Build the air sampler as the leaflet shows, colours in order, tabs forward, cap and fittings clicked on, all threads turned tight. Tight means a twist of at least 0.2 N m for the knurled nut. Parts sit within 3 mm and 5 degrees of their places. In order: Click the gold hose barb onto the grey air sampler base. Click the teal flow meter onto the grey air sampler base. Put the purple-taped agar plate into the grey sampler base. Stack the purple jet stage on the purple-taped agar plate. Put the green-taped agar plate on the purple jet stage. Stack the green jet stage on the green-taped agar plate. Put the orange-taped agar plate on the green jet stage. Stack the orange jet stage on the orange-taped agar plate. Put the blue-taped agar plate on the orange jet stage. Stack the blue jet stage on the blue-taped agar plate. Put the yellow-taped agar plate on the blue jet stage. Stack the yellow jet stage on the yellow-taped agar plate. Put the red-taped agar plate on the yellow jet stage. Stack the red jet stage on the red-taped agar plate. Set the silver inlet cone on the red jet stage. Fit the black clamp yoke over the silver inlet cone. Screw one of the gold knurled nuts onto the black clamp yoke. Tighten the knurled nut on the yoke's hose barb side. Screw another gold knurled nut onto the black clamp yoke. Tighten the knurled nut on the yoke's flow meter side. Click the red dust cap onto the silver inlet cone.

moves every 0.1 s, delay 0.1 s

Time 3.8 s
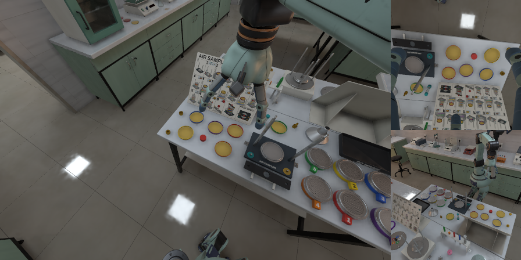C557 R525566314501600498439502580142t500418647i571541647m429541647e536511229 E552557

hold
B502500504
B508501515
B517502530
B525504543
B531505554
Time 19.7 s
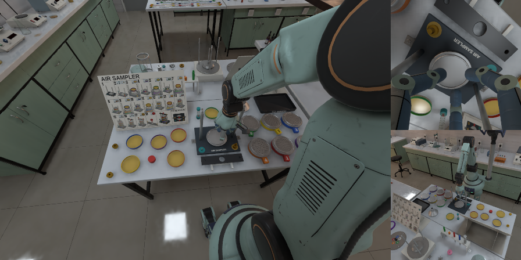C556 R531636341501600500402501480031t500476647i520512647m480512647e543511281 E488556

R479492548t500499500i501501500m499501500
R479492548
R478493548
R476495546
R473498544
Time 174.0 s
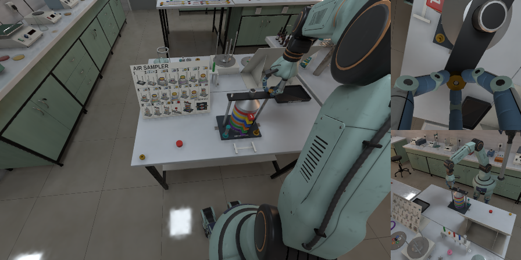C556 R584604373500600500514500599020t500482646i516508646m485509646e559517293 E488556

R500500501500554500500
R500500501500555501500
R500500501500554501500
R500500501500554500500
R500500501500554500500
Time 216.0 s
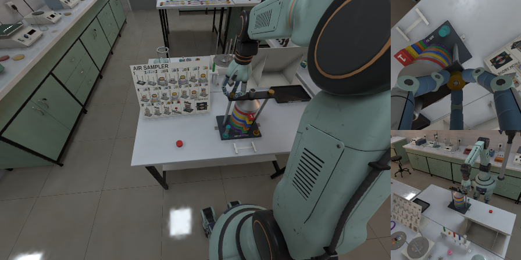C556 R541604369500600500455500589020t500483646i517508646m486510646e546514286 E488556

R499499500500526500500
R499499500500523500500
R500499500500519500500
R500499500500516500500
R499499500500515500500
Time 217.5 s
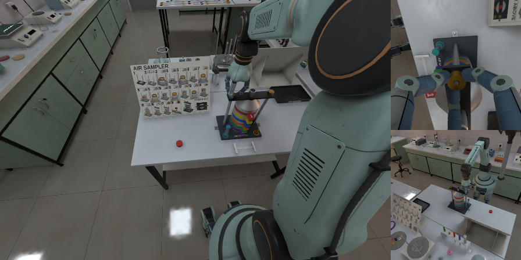C556 R541604368500600500550500586019t500483645i517507646m485506645e546513286 E488556

R500499502500516500500
R500499502500516500500
R499499502500516500500
R500499502500515501500
R500499502501515501500t501519490i469493482
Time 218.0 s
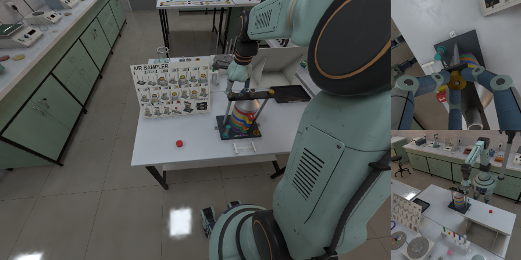C556 R541604368500600499573500569019t500483645i518507646m485507645e546513286 E488556

R500499502501516500500
R500499502500515500500
R500499502500509500500
R500499503500504500500
Rt501519490i468495482m520484486
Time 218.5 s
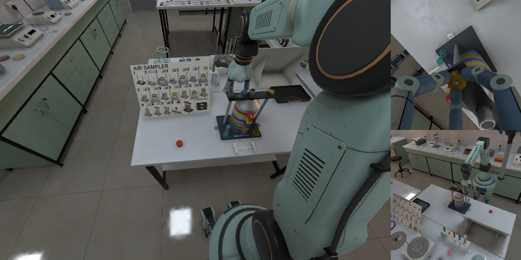C556 R541604368500600500586500552019t500483645i518506646m486508645e546513286 E488556

hold
Rt501515493i475493487m515488490
Rt500505498i491499497m505495497
Rt500499500i501501500m499500500
Rt500497500i502502500m497501500
Rt500496500i504503500m497502500
Rt500490500i508507500m491506500
Rt500489500i506507500m490507500
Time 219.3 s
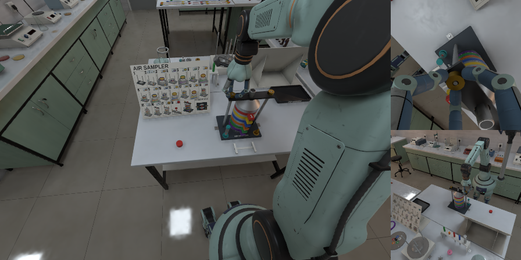C556 R541604369500600500586500551026t500479646i520507646m482510646e546513286 E488556

Rt500494500m493504500
Ri501503500
hold
R500498499
R500490499
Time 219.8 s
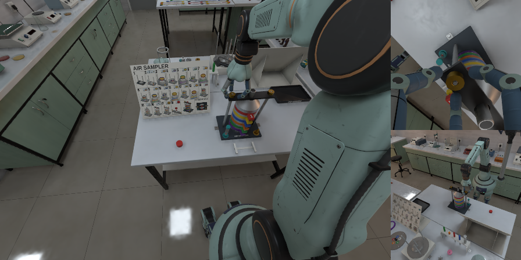C556 R541603369500600500586500551044t500470646i526514646m474515646e546513286 E488556

R498481499500499500500
R491479496500496500500
R482483492500492500500
R472495488500488500500
R465507485500485500500
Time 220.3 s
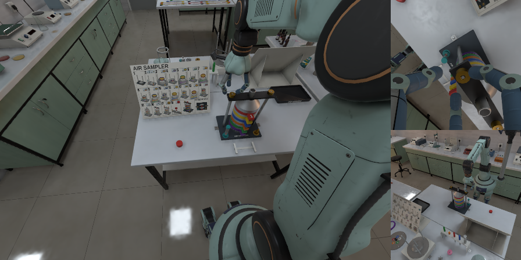C556 R535595366500600500581500558043t500470646i525514646m474515646e545512282 E488556

R463519484500484500500
R464527484500484500500
R465532485500485500500
R468535486499486501500
R469537487499487501500
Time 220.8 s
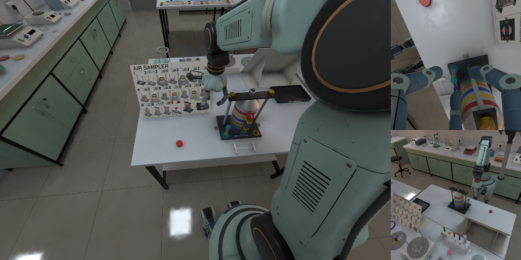C556 R515608358501600500561499579043t500470646i525514646m474515646e540511281 E488556

R469537487500487500500
R467536485501486500500
R467533485500486501500t500499500i501501500
R467534485500486501500
R468536486500487501500t500498500i502502500m498501500
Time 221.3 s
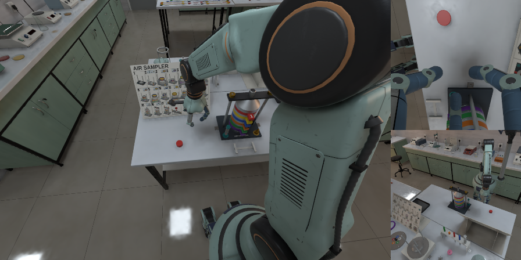C556 R498628350501600500538500593044t500470646i526515646m474515646e533515286 E488556

R469538486500488501500
R471538487500488501500i501501500
R474538488500489501500
R479535491500491500500
R485528494501494500500
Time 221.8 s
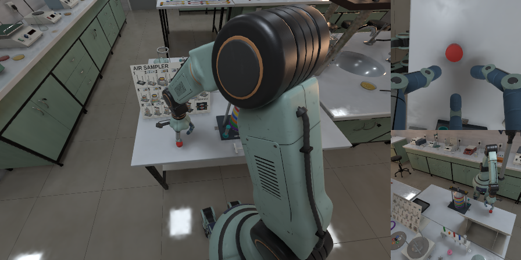C556 R482649343500600500516500599048t500468646i527516646m472516646e521523294 E488556

R491518496501497501500
R497509498500498501500
hold
hold
hold
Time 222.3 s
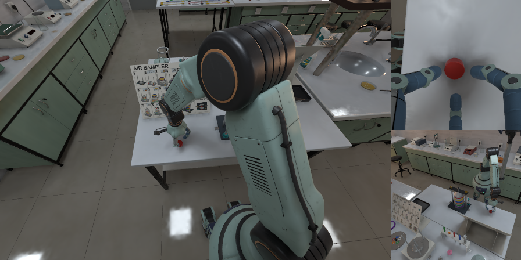C556 R478656342500600500511500599048t500468646i527516646m472516646e516528297 E488556

R500510498
R500519497t500504500i496497500m504498500
R499521499
R500517500t500504500
R500510500t500504500i496498500m504498500
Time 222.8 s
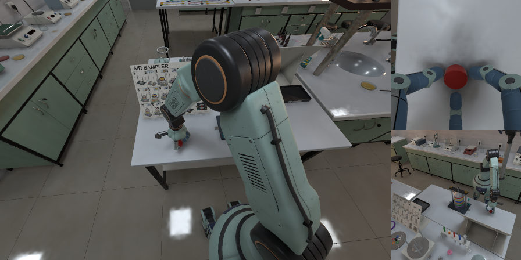C556 R478663341500600500511500599041t500472646i524514646m475514646e514531300 E488556

Rt500504500i496498500m504498500
Rt500504500i496498500
Rt500504500i496498500m504498500
Rt500502499i497498499m503498499
Rt500508497i489493495m511493495
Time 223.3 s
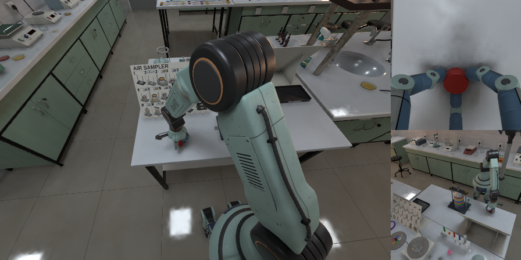C556 R478665341500600500511500599033t500476647i521512647m478513647e513533301 E488556

R501498500t500515493i481489489m519489490
R502489500t500517493i479488488m521488489
R504478501
R513467504500498500500t500516493
R522459507500496500500
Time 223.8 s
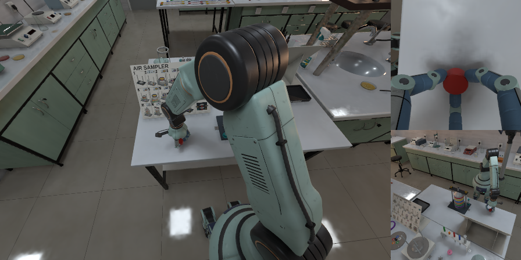C556 R480658341500600500511500599029t500477646i519512646m479511646e515530299 E488556

R527456509500495500500i481488490m521490489
R529456509500495499500
R531457510499495499500
R533458511499494500500
R534460511500494499500
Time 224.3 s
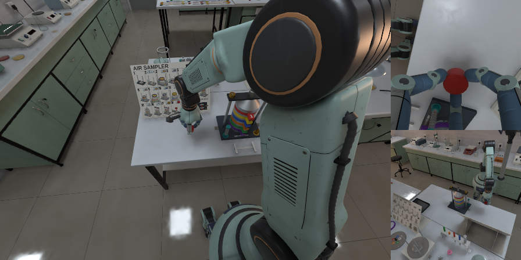C556 R496634346499600500501500600029t500478646i519511646m480512646e529517289 E488556

R535460512500494499500
R535461512500494499500
R536461512500494499500
R535461513500494499500
R535461513500494499500
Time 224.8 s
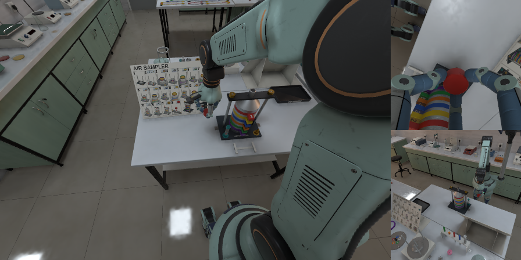C556 R513614352499600500491500600029t500478646i519511646m480512646e540511279 E488556

R536462513500494499500
R537463514500494499500
R540468515500494499500
R543474516500494499500
R546478518500493499500
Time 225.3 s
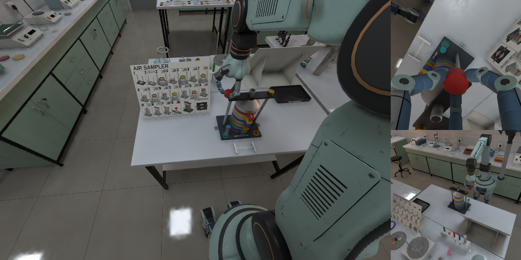C556 R536592360499600500478499598029t500478646i519511646m480512646e545509276 E488556

R547482519500493499500
R546489518500494499500
R542497516500494499500
R529506511500496499500
R515512505500498499500
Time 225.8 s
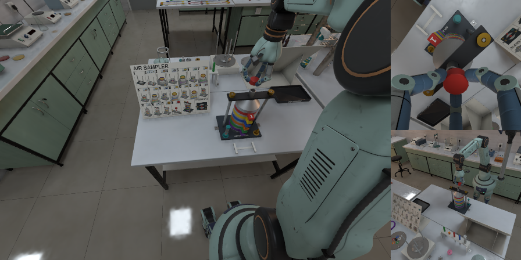C556 R560586369499600500466500594029t500478646i519511646m480512646e550512283 E488556

R505509502
R501503500
Ri481487490
R500500500
R500501500t500518491i478485487m524487487
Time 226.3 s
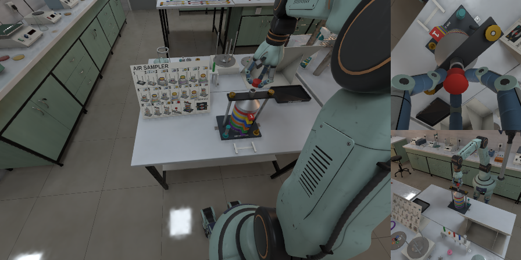C556 R563589370500600500465500594029t500478646i519511646m480512646e551513285 E488556

R499509500t500523487i472482480m529484481
R499516501t500524487i471482480m530484481
R499517501
R499515500m529483480
R500512500
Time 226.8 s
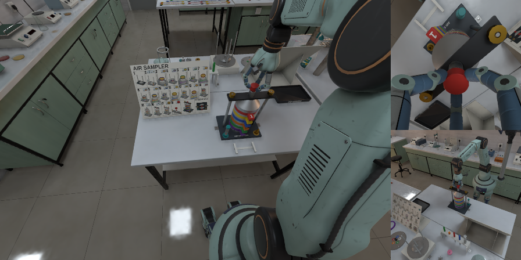C556 R562595370500600500465500594029t500478645i520511646m481512645e551513286 E488556

R500510500
R500508500
R500507500
R500507500
R500506500i470483479
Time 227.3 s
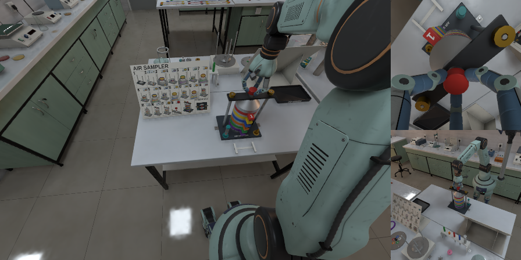C556 R562600370500600500465500594029t500478645i519511646m481512645e552514287 E488556

R500506500
hold
R500500500
R500496500
R500496500
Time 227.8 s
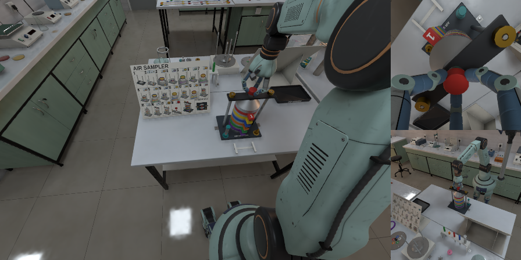C556 R562600370500600500465500594028t500478645i519511645m481512645e552514287 E488556

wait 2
Rt500512495i484491492m516491492
Rt500501500i499500500m501500500
Rt500498500i502501500m498501500
Rt500496500i503502500m497502500
Rt500493500i506503500m495503500
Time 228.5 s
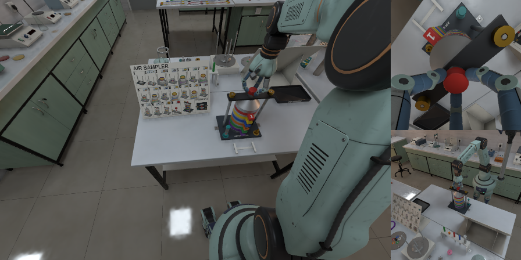C556 R562600370500600500465500594033t500476646i521512646m479513646e552514287 E488556

Rt500492500i507504500m494503500
Rt500495500i505503500
Rt500498500
R500495500
R500484500
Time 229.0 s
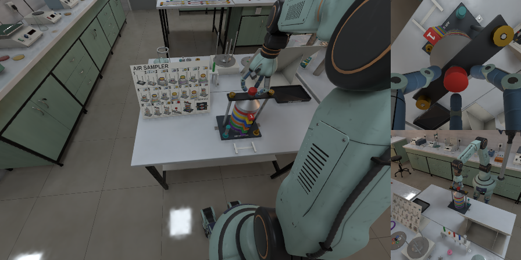C556 R562599370500600500465500594048t500468646i528516646m473516646e552514287 E488556

R500474497t500487500i511506500m489506500
R500469491t500484500i514508500m486508500
R502470482
R503476471t500493500m493504500
R503482468
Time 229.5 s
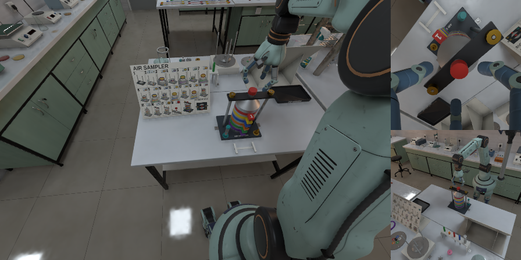C556 R563586366500600500465500594074t500454646i539522646m461522646e551511281 E488556

R502488475
R501493486
R501497495
hold
hold
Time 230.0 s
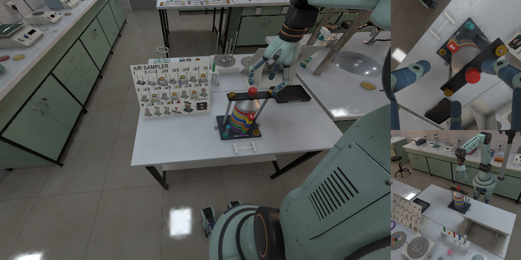C556 R564580355500600500465500594080t500452646i541524646m459524646e550507270 E488556

hold
hold
hold
hold
hold
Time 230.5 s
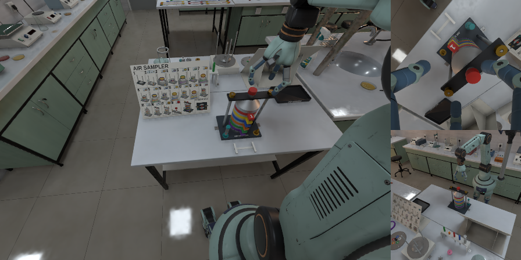C556 R564580355500600500465500594080t500452646i541524646m459524646e550507270 E488556

hold
hold
